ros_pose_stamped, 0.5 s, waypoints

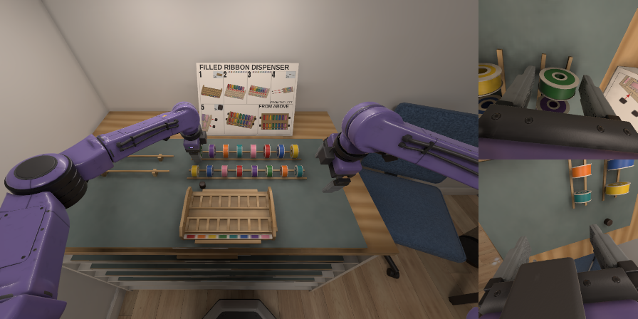R 462 -239 167, 26 0 -97, 97 1 26, 94. L 660 162 45, 26 0 -97, 97 0 26, 69. Base. Camera 129 0 593, 66 0 -75, 0 -100 0
right_pose: {position: {x: 0.4624, y: -0.2390, z: 0.1665}, orientation: {x: 0.696, y: 0.706, z: 0.092, w: 0.092}}
right_gripper: {position: 0.0940}
left_pose: {position: {x: 0.6605, y: 0.1621, z: 0.0447}, orientation: {x: 0.700, y: 0.702, z: 0.092, w: 0.091}}
left_gripper: {position: 0.0690}
base: {forward: 0.0000, left: 0.0000, turn_left: 0.000}

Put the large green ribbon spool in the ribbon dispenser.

right_pose: {position: {x: 0.4626, y: -0.2388, z: 0.1664}, orientation: {x: 0.696, y: 0.706, z: 0.092, w: 0.092}}
left_pose: {position: {x: 0.6608, y: 0.1620, z: 0.0447}, orientation: {x: 0.700, y: 0.702, z: 0.092, w: 0.092}}
left_gripper: {position: 0.0215}
